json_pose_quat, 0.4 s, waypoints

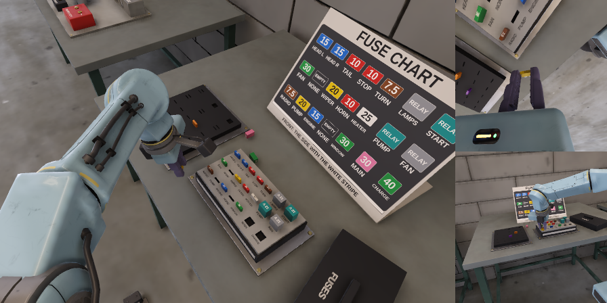R 378 414 83, 19 -15 -97, -63 -78 -1, 18. Base. Camera 253 67 585, 37 51 -78, 82 -57 2
{"arm": {"position": [0.378, 0.414, 0.083], "rotation": [0.039, 0.935, -0.333, 0.118], "gripper": 0.018}, "base": [0.000, 0.000, 0.000]}

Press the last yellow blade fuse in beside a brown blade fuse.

{"arm": {"position": [0.405, 0.389, 0.091], "rotation": [0.057, 0.916, -0.162, 0.363], "gripper": 0.010}}
